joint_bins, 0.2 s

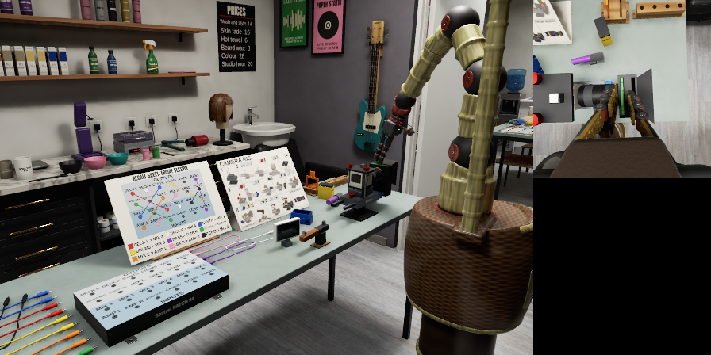R joints 42 -4 35 104 23 31 -55, 462 -315 237, 33 -2 -94, -10 -99 -1, 19. Torso joints 238. Base. Camera -240 1340 629, 61 -74 -27, -77 -64 -1

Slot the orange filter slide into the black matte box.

129 125 125 129 126 132 130 37 128 128 128 128
